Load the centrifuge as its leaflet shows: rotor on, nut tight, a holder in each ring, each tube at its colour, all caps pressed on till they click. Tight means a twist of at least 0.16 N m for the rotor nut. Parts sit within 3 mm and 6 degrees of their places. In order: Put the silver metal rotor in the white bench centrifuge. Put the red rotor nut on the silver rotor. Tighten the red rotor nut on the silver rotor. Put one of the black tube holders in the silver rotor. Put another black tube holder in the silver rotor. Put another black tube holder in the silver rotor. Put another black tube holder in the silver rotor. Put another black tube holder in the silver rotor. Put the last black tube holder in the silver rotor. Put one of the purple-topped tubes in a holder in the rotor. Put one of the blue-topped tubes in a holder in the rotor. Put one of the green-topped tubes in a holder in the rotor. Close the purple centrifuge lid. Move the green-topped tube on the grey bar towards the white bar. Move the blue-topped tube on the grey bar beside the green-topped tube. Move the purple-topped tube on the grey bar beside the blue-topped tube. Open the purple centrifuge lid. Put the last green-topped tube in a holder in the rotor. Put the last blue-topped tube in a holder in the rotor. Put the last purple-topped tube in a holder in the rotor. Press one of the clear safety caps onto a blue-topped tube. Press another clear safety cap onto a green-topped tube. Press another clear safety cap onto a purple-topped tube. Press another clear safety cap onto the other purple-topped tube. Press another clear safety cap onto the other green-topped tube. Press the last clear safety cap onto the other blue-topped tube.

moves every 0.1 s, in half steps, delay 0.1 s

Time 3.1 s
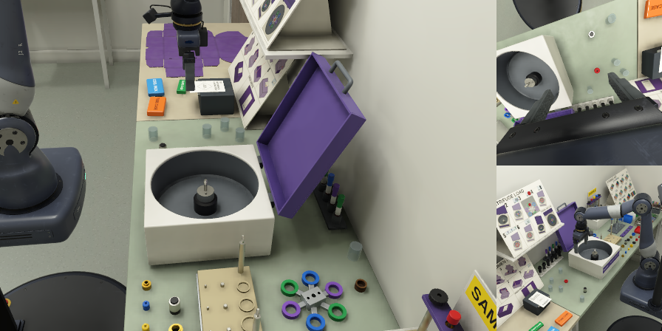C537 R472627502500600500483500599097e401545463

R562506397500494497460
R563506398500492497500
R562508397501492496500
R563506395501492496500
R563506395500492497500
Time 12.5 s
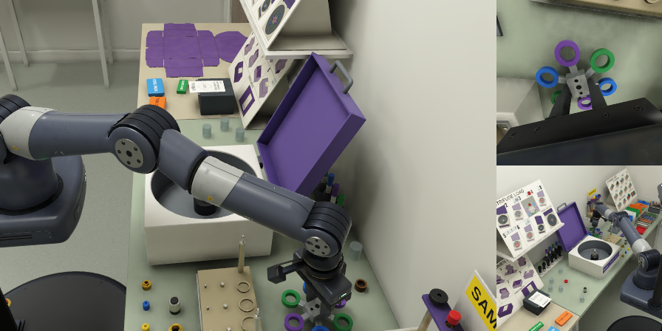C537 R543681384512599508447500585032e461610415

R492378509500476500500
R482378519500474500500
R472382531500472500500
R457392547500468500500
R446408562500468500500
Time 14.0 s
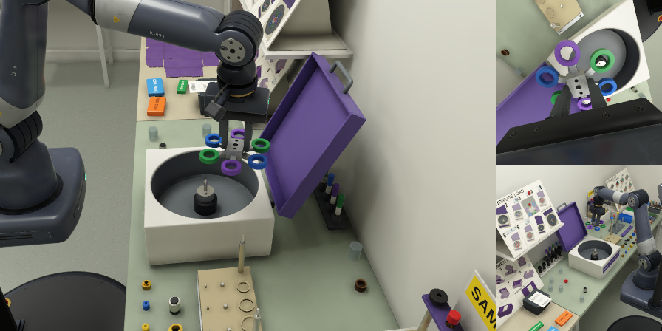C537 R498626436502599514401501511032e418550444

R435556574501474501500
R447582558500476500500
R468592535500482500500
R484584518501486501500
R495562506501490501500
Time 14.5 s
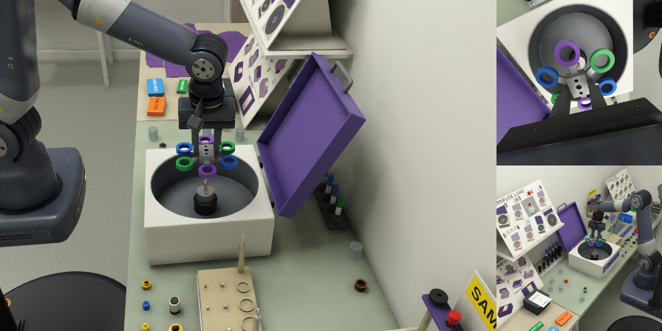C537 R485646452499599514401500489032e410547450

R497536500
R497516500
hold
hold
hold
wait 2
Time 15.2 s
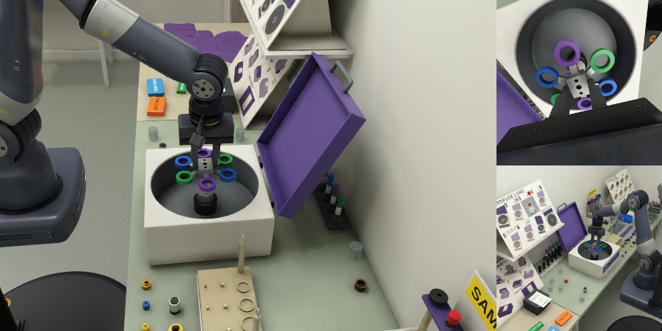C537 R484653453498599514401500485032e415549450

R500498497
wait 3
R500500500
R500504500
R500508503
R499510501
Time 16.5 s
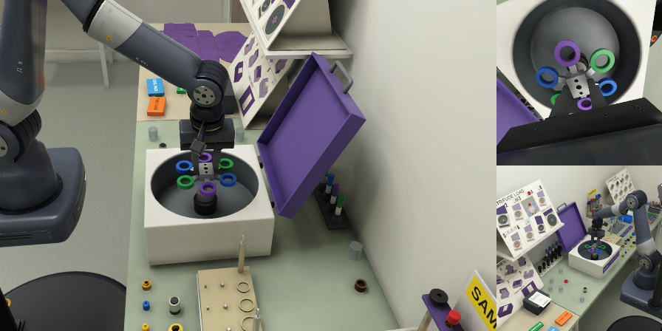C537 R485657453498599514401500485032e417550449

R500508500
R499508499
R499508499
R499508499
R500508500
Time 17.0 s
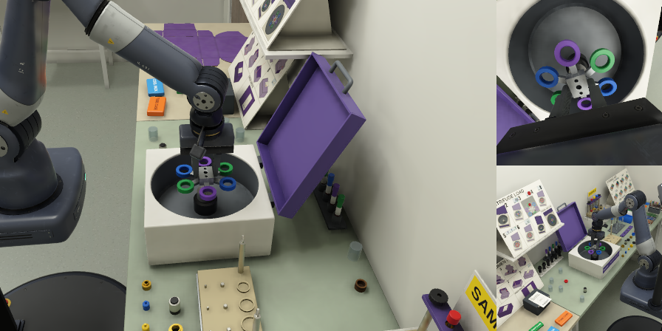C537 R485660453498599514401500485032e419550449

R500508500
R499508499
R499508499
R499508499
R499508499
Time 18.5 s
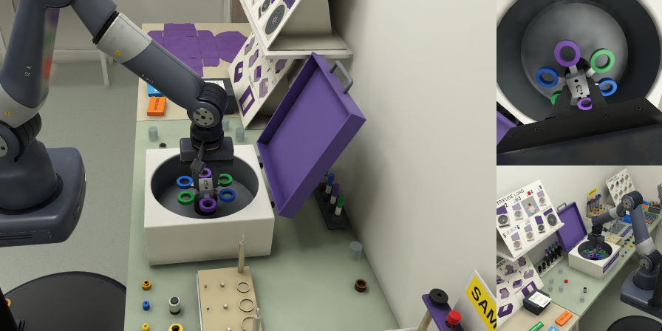C537 R485668453498599514401500485032e424553449

hold
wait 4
R500500500500500500510
R500500500500500500507
hold
R499498499
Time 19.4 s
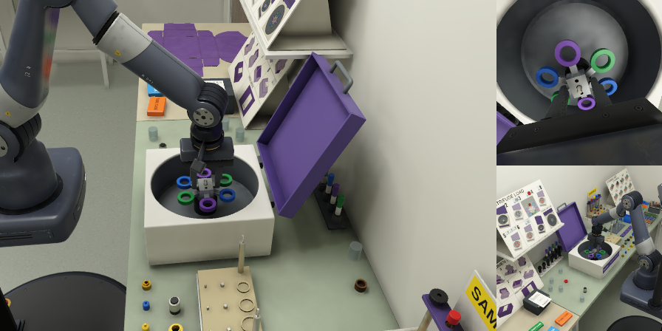C537 R485668453498599514401500485041e424553449

hold
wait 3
R499484499499502499500
R500464500499504499503
R501446517499506499500
R502440540497508500500
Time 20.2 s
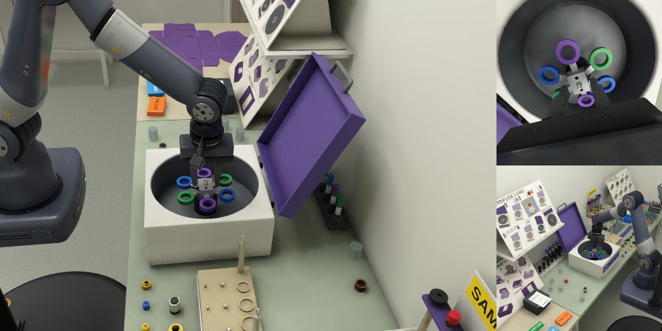C537 R485665453498599513401500487042e421551449

R503454573497512500500
R503478600496516499500
R502500613494518500500
R504514617494518500500
R505524616494520500500
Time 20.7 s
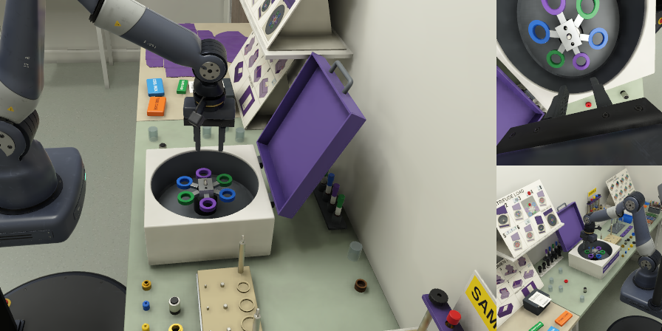C537 R486656475500600509400500500042e417549458

R504530614494522500500
R504536612494522500500
R502542607494520500500
R502556602496518502500
R501568591497518500500
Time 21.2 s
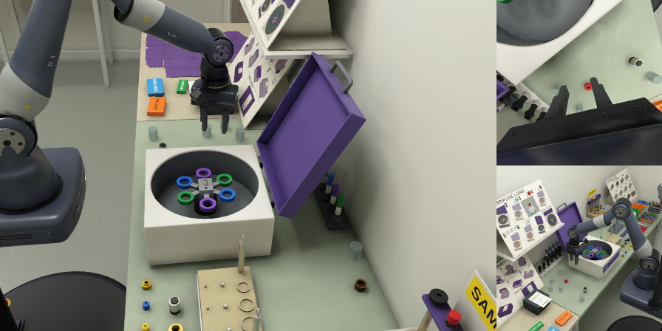C537 R487665507501600503402500519042e425557474

R503578568497514500500
R502576540497510500500
R501558517500506500500
R499536504
R499516499501502499500
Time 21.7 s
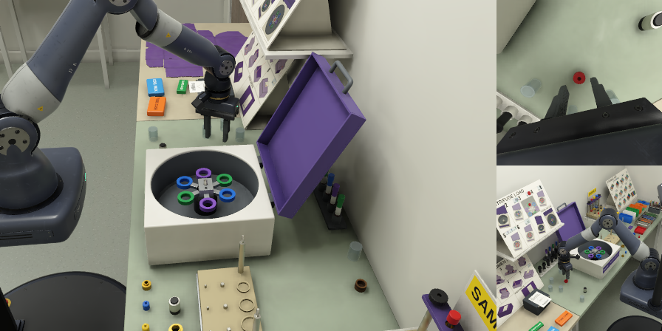C537 R488684523500600499405500530042e434569488

hold
hold
hold
hold
R500506497
R500516497501500501500
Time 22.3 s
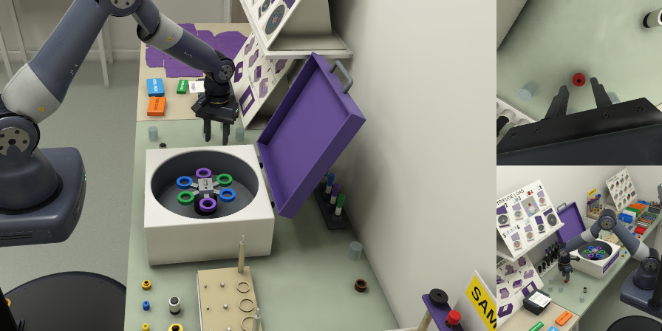C537 R488686523501600500405501531042e435570489

R500528497
R500534497
R499528499
R497518497
hold
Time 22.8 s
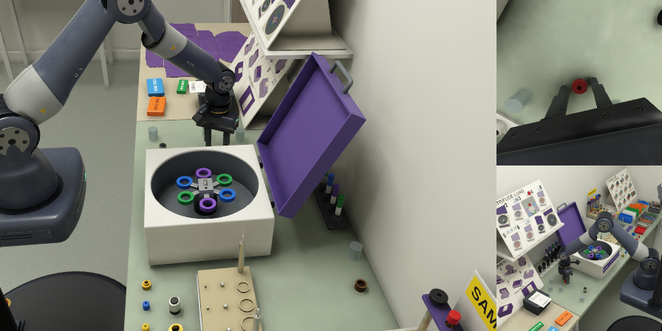C537 R488694523500600500405500531042e438574490

hold
hold
R499498499500500500475
hold
hold
hold
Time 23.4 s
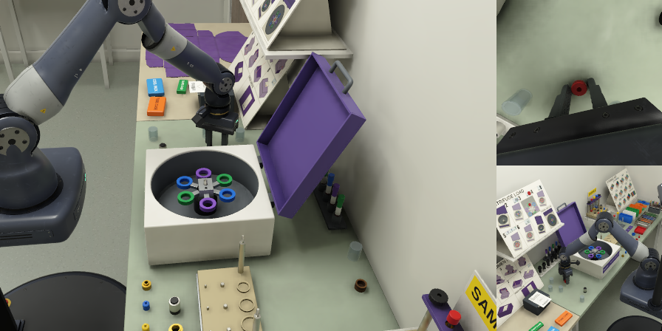C537 R488695523500600500405500531029e439575491

hold
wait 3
R500484497
R501464496
R499432489500502500500
R498406479500504500500
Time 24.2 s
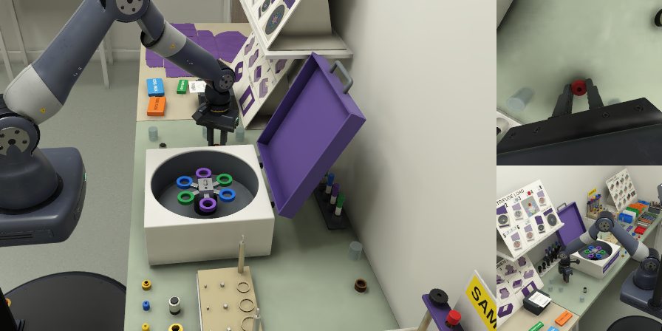C537 R488691523500600500405500531026e437573490

R497396459500506500500
R496400439500506500500
R495418417500508500500
R495436401499508501500
R495454390499508501500
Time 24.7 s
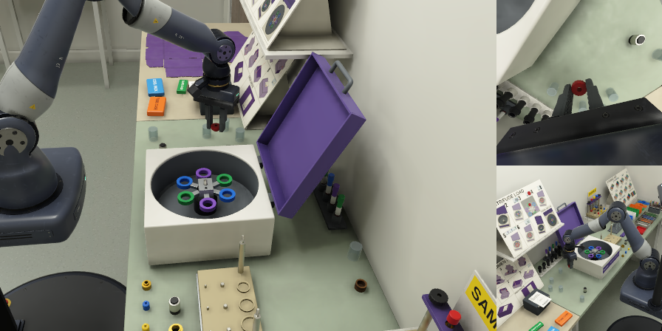C537 R488666510500600501407500536026e426558477

R493470383500508500500
R493484380500508500500
R495490381497508500500
R496492380497506500500
R495494384500506500500
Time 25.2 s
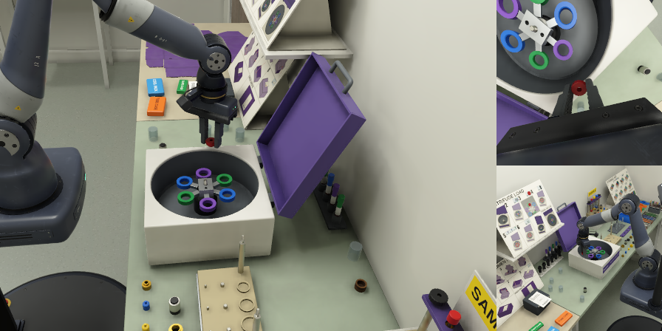C537 R486658478500600500410499543026e419551461

R494498394500506500500
R496504415
R498512446
R499518475
R500512492
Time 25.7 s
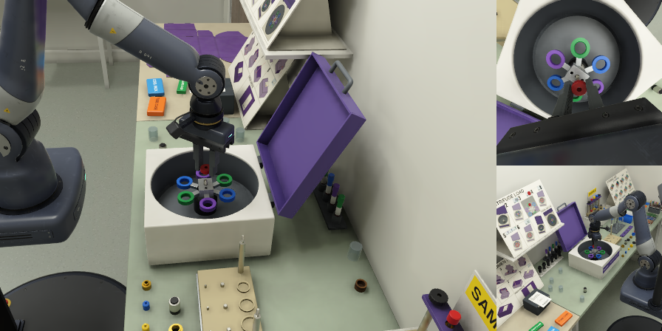C537 R485659453500600501411499546026e417549452

R499504499500502500500
hold
hold
R499504501
R500508503
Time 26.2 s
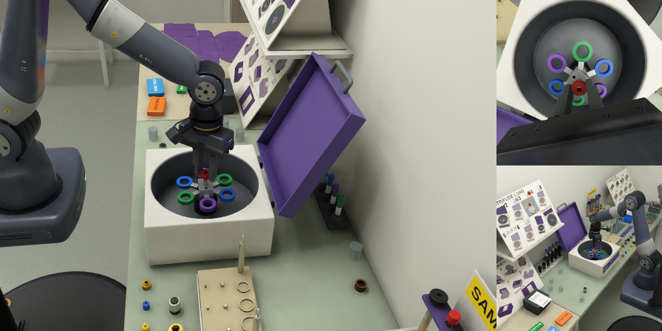C537 R485661452500600500412499547026e418550452

R499510501
R499512499
R499512499
R500510500
R500506500
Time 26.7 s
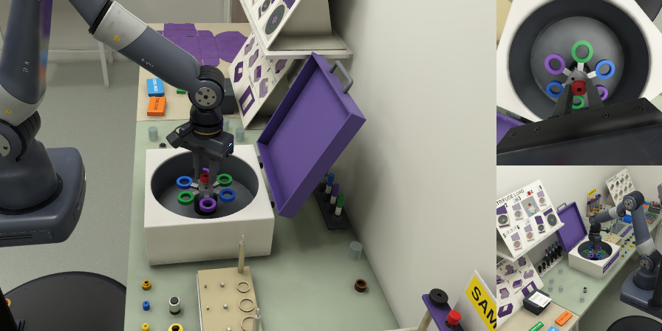C537 R485664452499600500412499547026e420551452

hold
hold
R500500500499544499500
R500500500499588499500
R500500500500602500500
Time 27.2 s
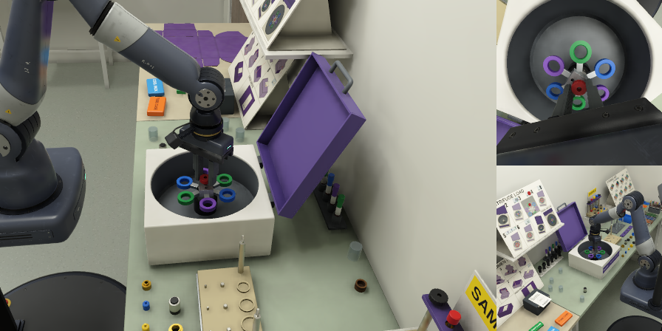C537 R485664452499600500419500559025e420551452

R500500500500604500500
R500500500499606499500
R500500500499606499500
R500500500500606500500
R500500500500604500500
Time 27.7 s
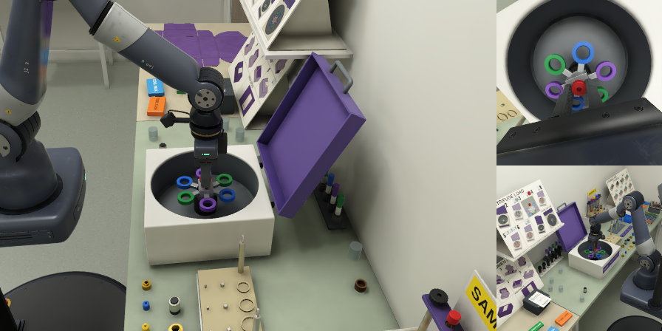C537 R485665452500600500504500600025e420551452

R500500500497604500500
R500500500497604500500
R500500500500606500500
R500500500500604500500
R501500501500606500500
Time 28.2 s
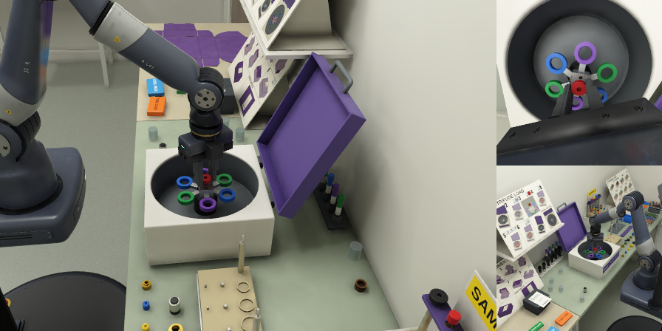C537 R485665452500600500586500551025e420551452

R501500501500606500500
R501500501499604499500
R501500501499606499500
R501500501500606500500
R501500501500604500500
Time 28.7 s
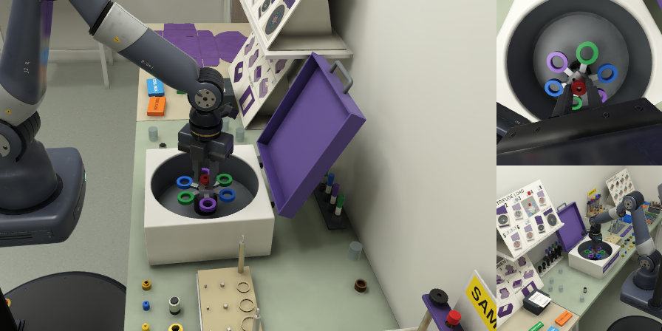C537 R485665452500600500589500455025e420551452

R501500501499606499500
R501500501499598499500
R501500501500562500500
R501500501500522500500
hold
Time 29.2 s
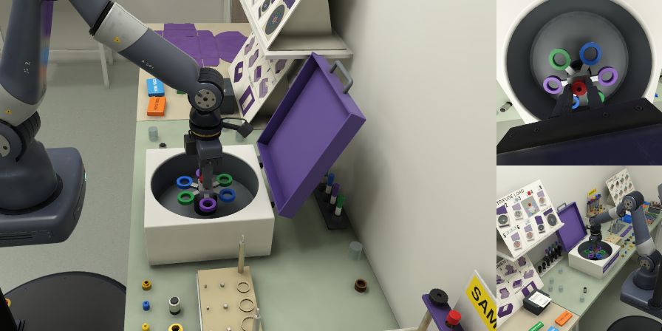C537 R485665452499600500524500403025e420551452

hold
R500500500500500500500
hold
hold
hold
R500500500500500500500
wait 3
R500500500500498500510
R500500500500496500509
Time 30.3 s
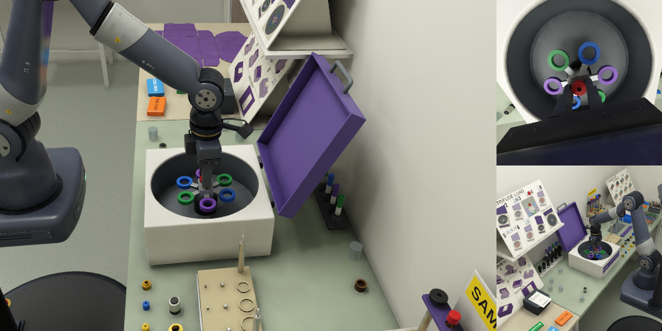C537 R485665452499600500522500402025e420551452

R501500501500492497500
R500500500500482497500
R499500499500468500500
R499500499500436500500
R499498499500404500500
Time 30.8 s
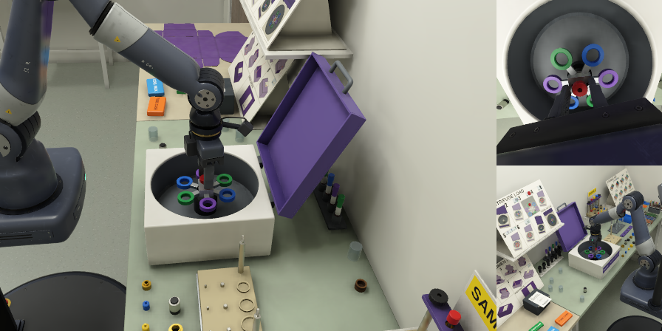C537 R485665453500600500536500407034e420551452

R499498499501390501500
R500500500501386501500
R500500500501384499500
R499498499501384499500
R499498499501386501500
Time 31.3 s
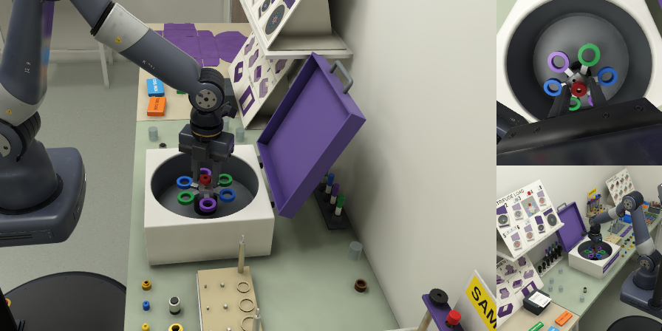C537 R485665453500600500598500481034e420551452

R499500499501384501500
R500500500501386499500
R499498499501386499500
R499498499500384500500
R499500499500384500500
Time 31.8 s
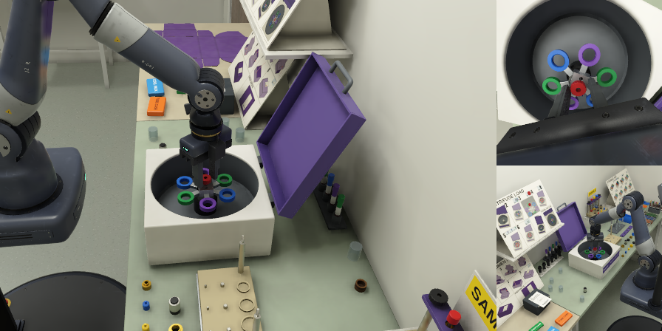C537 R485665452500600500562500578034e420551452

R500500500501384501500
R499500499501384501500
R499500499500384500500
R499498499501386499500
R500498500503386500500
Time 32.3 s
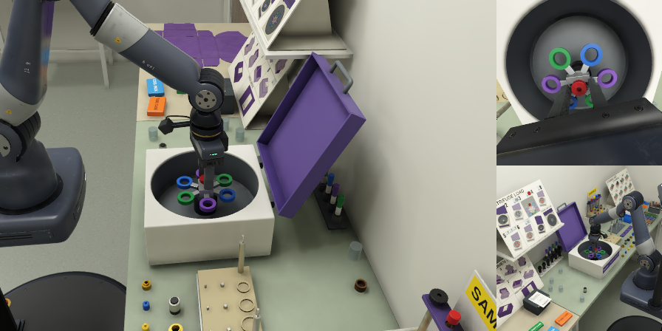C537 R485665452500600500458500591034e421551452

R499500499500386500500
R499500499500386500500
R499498501500384500500
R500498500501386499500
R499500499503384500500
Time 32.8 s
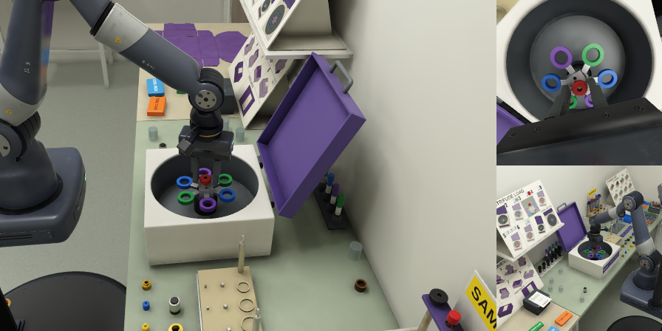C537 R485665452500600500400500505034e421551452

R499500499501384501500
R499498499500384500500
R499498499501384499500
R499500499501392499500
R500500500500432500500
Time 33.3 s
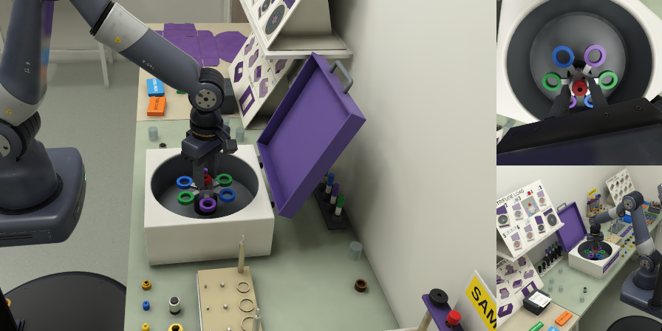C537 R485665452500600500450500413034e420551452

R500498500500476500500
hold
hold
R499500499500500500483
hold
